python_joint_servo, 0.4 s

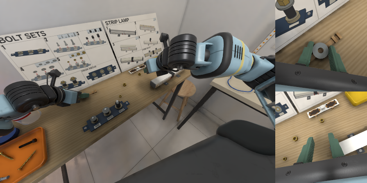R joints 117 54 -72 128 -128 83 67, 566 -213 917, 71 6 -70, 8 -100 -1, 33. L joints 114 47 -85 111 -121 53 37, 608 134 818, 55 -39 -73, -57 -82 1, 35. Torso joints 281. Base. Head -20 48. Camera 226 -27 1180, 63 -23 -74, -34 -94 0
right.servo_j([2.049, 0.943, -1.261, 2.226, -2.236, 1.456, 1.172])
right.gripper.move(0.033)
left.servo_j([1.996, 0.828, -1.483, 1.937, -2.111, 0.928, 0.645])
left.gripper.move(0.035)
torso.move(0.281)
base.move(0.000, 0.000, 0.000)
head.move(-0.349, 0.839)

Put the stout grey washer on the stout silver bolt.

right.servo_j([2.050, 0.944, -1.260, 2.226, -2.234, 1.456, 1.171])
left.servo_j([2.078, 0.792, -1.471, 2.020, -2.088, 1.026, 0.740])
left.gripper.move(0.032)
